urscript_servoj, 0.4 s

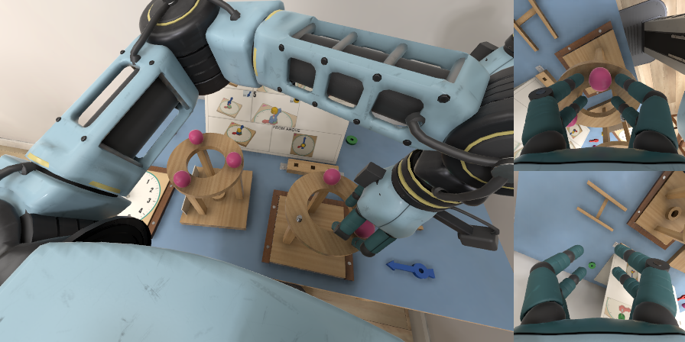R joints 129 42 -115 94 -62 91 94, 483 -202 250, 0 0 -100, -66 75 0, 40, tips 18 -29 131, 19 28 131, -19 27 130, -19 -28 131. L joints 104 -3 -81 104 -74 98 -88, 270 -88 201, 2 7 -100, -96 28 0, 41, tips 19 28 131, 19 -28 131, -19 -26 130, -19 26 131. Torso joints 543. Head 21 58. Camera 117 24 518, 49 19 -85, 36 -93 0
servoj([2.2537, 0.7338, -2.0062, 1.6359, -1.0854, 1.5917, 1.6471]) # right
rq_move(163) # right
set_thumb([0.018, -0.029, 0.131]) # right
set_index([0.019, 0.028, 0.131]) # right
set_middle([-0.019, 0.027, 0.130]) # right
set_ring([-0.019, -0.028, 0.131]) # right
servoj([1.8199, -0.0552, -1.4194, 1.8076, -1.2956, 1.7165, -1.5332]) # left
rq_move(162) # left
set_thumb([0.019, 0.028, 0.131]) # left
set_index([0.019, -0.028, 0.131]) # left
set_middle([-0.019, -0.026, 0.130]) # left
set_ring([-0.019, 0.026, 0.131]) # left
set_torso([0.543])
set_head([0.3717, 1.0143])

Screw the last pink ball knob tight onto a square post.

set_thumb([0.018, -0.028, 0.131]) # right
servoj([1.8472, -0.0540, -1.3831, 1.7856, -1.2622, 1.7490, -1.5387]) # left
rq_move(160) # left
set_thumb([0.019, 0.029, 0.130]) # left
set_index([0.019, -0.029, 0.131]) # left
set_middle([-0.019, -0.029, 0.131]) # left
set_ring([-0.019, 0.028, 0.131]) # left
